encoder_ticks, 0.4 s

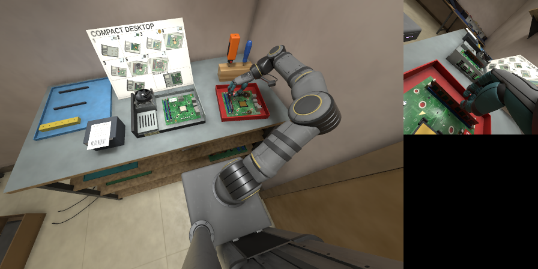R joints -103 -46 -118 79 8 86 -102, 438 -147 71, 3 20 -98, 17 97 20, 7, tips 13 30 104, 18 49 105, 3 49 105. Torso joints 379. Base. Camera 4 139 535, 48 -14 -86, -28 -96 0
879,1522,708,2947,2135,3029,891,7,13,30,104,18,49,105,3,49,105,379,0,0,2048

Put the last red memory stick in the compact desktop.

854,1584,696,3020,2068,2939,919,6,13,30,104,18,49,105,3,49,105,379,0,0,2048
